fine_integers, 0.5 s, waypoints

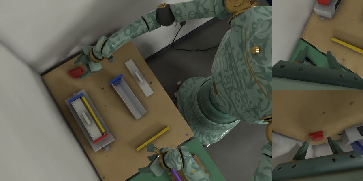R 727 -230 896, 70 12 -71, -17 99 0, 66. L 517 253 967, 57 0 -82, -69 -55 -48, 61. Base. Camera 543 221 2206, -4 -22 -97, -98 21 -1
72668,-23044,89559,-1989,23513,796,6605,51673,25346,96712,-24216,13105,-7587,6099,0,0,0

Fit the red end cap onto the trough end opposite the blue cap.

74110,-22686,87895,-1956,23508,811,6605,51673,25356,96718,-24215,13106,-7600,6099,11,1,-4
